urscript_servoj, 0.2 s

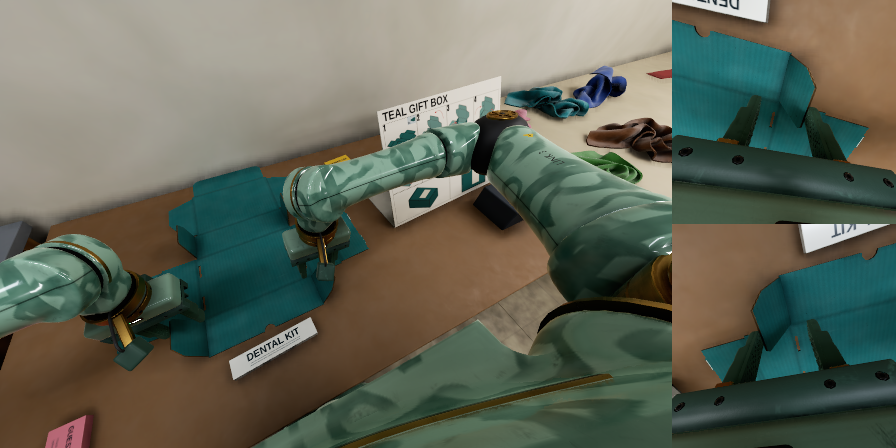R joints 87 34 -93 122 106 -100 120, 385 -95 83, 0 6 -100, 1 100 6, 52. L joints 83 50 -89 128 106 -100 110, 382 171 84, 0 -8 -100, -2 100 -8, 52. Torso joints 278. Base. Head -25 52. Camera 157 -32 526, 56 -26 -79, -42 -91 0
servoj([1.5171, 0.5978, -1.6241, 2.1260, 1.8562, -1.7522, 2.0864]) # right
rq_move(134) # right
servoj([1.4551, 0.8745, -1.5547, 2.2308, 1.8446, -1.7378, 1.9123]) # left
rq_move(135) # left
set_torso([0.278])
set_base([0.000, 0.000, 0.0000])
set_head([-0.4355, 0.9080])

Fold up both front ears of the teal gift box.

servoj([1.4938, 0.5145, -1.5938, 2.0836, 1.8175, -1.6976, 2.0971]) # right
rq_move(139) # right
servoj([1.4405, 0.7883, -1.5327, 2.2049, 1.8291, -1.6833, 1.9411]) # left
rq_move(138) # left
set_torso([0.277])
set_base([0.000, 0.000, -0.0001])
set_head([-0.4333, 0.9077])
